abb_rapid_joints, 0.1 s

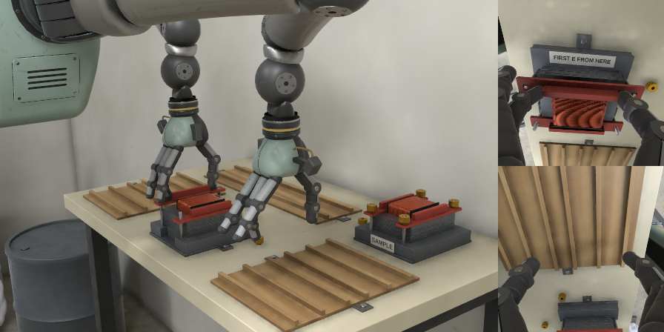R joints 101 64 -116 135 -74 -9 -22, 362 -286 101, 1 1 -100, -100 -1 -1, 97, tips 0 -58 145, 23 103 129, 0 56 147, -23 101 131. L joints 95 16 -110 123 -68 -6 16, 357 26 88, 0 -6 -100, 100 2 -1, 83, tips 0 51 145, 23 -78 145, 0 -49 147, -23 -78 145. Torso joints 810. Base. Camera -221 -1081 470, 53 81 -27, 83 -55 -3
T_ROB_R: MoveAbsJ [100.6,64.1,-115.8,134.8,-74.4,-8.9,-22.2], vmax, fine, tool0;
T_ROB_R: g_MoveTo 97.1;
T_ROB_R: Set_thumb [0.0,-58.4,145.0];
T_ROB_R: Set_index [23.0,102.6,129.0];
T_ROB_R: Set_middle [0.0,56.4,147.0];
T_ROB_R: Set_ring [-23.0,100.8,130.8];
T_ROB_L: MoveAbsJ [95.5,16.3,-110.1,123.4,-68.3,-6.4,15.9], vmax, fine, tool0;
T_ROB_L: g_MoveTo 82.7;
T_ROB_L: Set_thumb [0.0,51.0,145.1];
T_ROB_L: Set_index [23.0,-78.3,145.1];
T_ROB_L: Set_middle [0.0,-49.4,146.9];
T_ROB_L: Set_ring [-23.0,-78.4,144.7];
Set_torso [810.1];
Set_base [0.0,0.0,0.0];

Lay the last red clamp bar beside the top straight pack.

T_ROB_R: g_MoveTo 97.9;
T_ROB_R: Set_thumb [0.0,-59.1,144.9];
T_ROB_R: Set_index [23.0,102.1,128.6];
T_ROB_R: Set_middle [0.0,56.5,146.8];
T_ROB_R: Set_ring [-23.0,102.6,129.1];
T_ROB_L: MoveAbsJ [95.4,16.3,-110.2,123.4,-68.2,-6.6,15.8], vmax, fine, tool0;
T_ROB_L: g_MoveTo 67.5;
T_ROB_L: Set_thumb [0.0,12.9,138.0];
T_ROB_L: Set_index [23.0,-78.6,145.1];
T_ROB_L: Set_middle [0.0,6.4,129.9];
T_ROB_L: Set_ring [-23.0,-78.7,144.8];
Set_base [0.1,0.0,0.0];
